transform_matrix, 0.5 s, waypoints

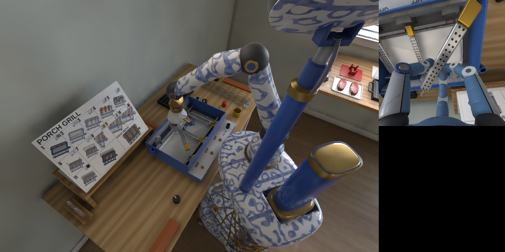R 299 334 208, -4 -4 -100, 0 100 -4, 12, tips 0 -26 146, 6 6 143, -5 6 143. Base. Camera -313 508 1020, 59 -22 -77, -32 -95 3
matrix: -0.999 -0.005 -0.042 0.299 -0.003 0.999 -0.036 0.334 0.042 -0.036 -0.998 0.208; gripper: 0.012; thumb: 0.000 -0.026 0.146; index: 0.006 0.006 0.143; middle: -0.005 0.006 0.143
base: 0.000 0.000 0.000

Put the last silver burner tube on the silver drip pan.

matrix: -0.779 -0.623 -0.065 0.277 -0.620 0.782 -0.061 0.378 0.089 -0.007 -0.996 0.167; thumb: 0.000 0.000 0.133; index: -0.017 -0.010 0.123; middle: 0.019 -0.011 0.122
